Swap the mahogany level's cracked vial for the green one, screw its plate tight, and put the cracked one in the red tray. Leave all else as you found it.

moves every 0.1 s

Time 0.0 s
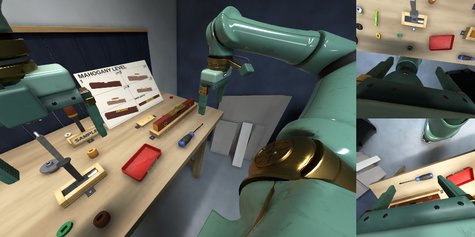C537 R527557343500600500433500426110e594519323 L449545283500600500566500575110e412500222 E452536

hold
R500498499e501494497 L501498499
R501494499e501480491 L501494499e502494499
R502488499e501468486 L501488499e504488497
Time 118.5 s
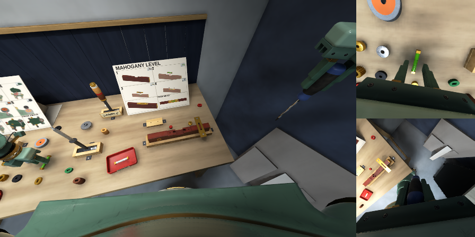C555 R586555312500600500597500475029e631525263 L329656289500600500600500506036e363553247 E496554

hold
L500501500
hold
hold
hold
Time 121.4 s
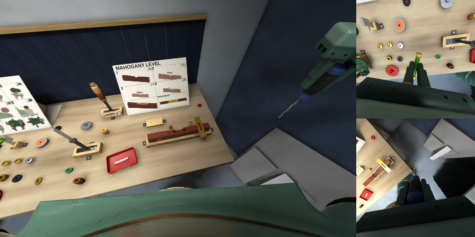C555 R586555312500600500597500475029e631525263 L330606290500600501599500486010e360540225 E496554

L523445505499511500500
L540456509499511499500
L555474512499511499500
L564489514500511500500
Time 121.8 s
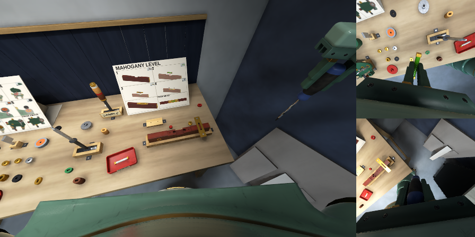C555 R586555312500600500597500475029e631525263 L348590294499600501595501470010e360539223 E496554

L569497515500511499500
L569500515499511499500
L569500515499511499500
L571500516499511499500
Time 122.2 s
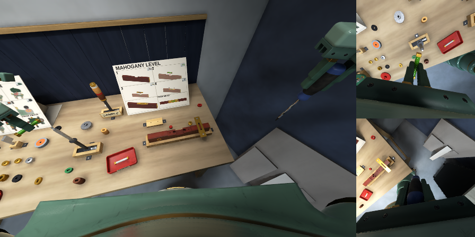C555 R586555312500600500597500475029e631525263 L376590301499600501590502456010e360539229 E496554

Re499500500 L571500516499511498500e503496538
L570501515500511498500e505493543
L569499515500511499500
L570500514499511499500
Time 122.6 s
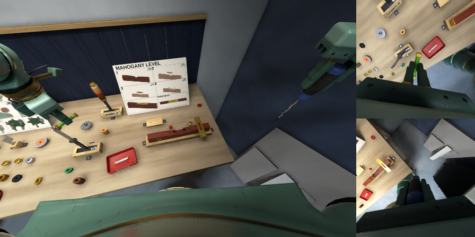C555 R586555312500600500597500475029e631525263 L401590307499600501583501444010e362537247 E496554

L571500515500511499500
L570500515500511499500
L570500514500511499500
L570500514500511499500
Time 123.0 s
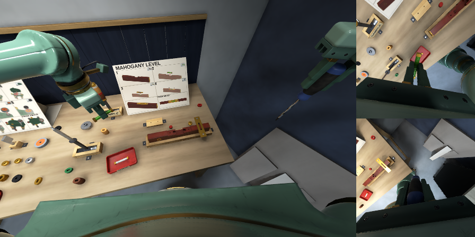C555 R586555312500600500597500475029e631525263 L433590315499600500572501430010e372534271 E496554

L570500514500511499500
L571500514500511499500
L571500514500511499500
L571499514500511499500
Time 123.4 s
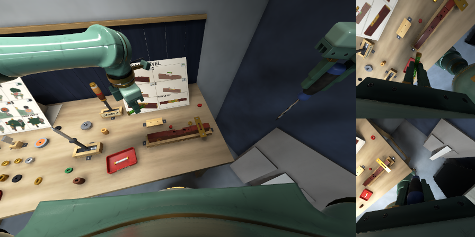C555 R586555312500600500597500475029e631525263 L462590322499600500560501420010e393532292 E496554

L571499514500511498500
L569502513500511498500
L566512513500511499500
L560524512500511499500
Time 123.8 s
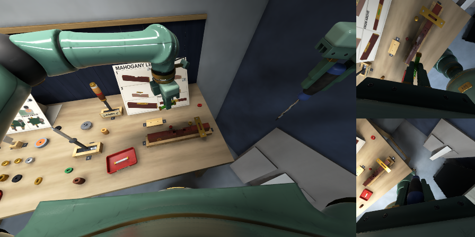C555 R586555312500600500597500475029e631525263 L486591327499600500549500413010e419533304 E496554

L543541508500511499500
L524555504501511499500
L510563501501511499500
L503564500501511499500
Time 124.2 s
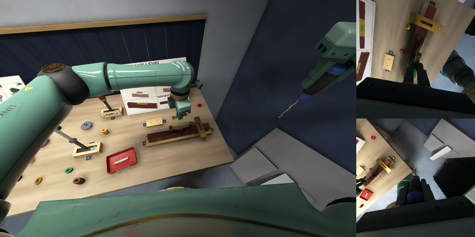C555 R586555312500600500597500475029e631525263 L498616330499600500532500405010e432549306 E496554

L501561499501511499500
L502555498500510499500
L501543498500507499500
L500530499
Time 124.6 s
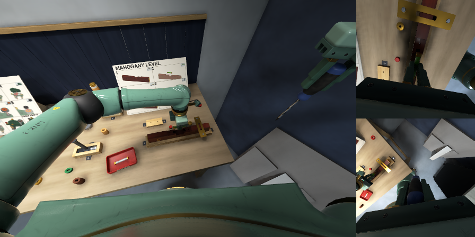C555 R586555312500600500597500475029e631525263 L498636330500600500521500402010e434564303 E496554

L500520499
L501515499
L501509499
L501504499
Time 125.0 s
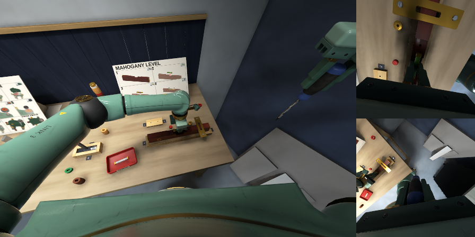C555 R586555312500600500597500475029e631525263 L499642330500600500521500402010e435568301 E496554

L500501499
hold
hold
L500500500
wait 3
L499500499500498500500
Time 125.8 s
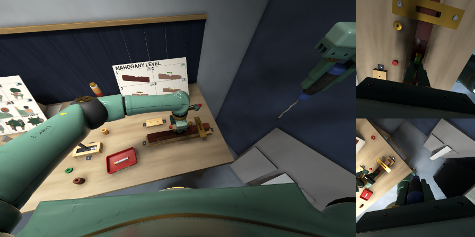C555 R586555312500600500597500475029e631525263 L499642330500600500520500402010e435568301 E496554

L498501499
L498503499500498500500
L499504499
L500503500
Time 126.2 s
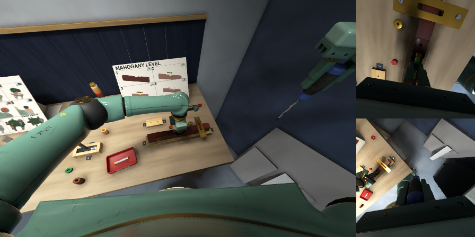C555 R586555312500600500597500475029e631525263 L498644330500600500523500403010e435569301 E496554

L500502500
hold
L499501499
hold
hold
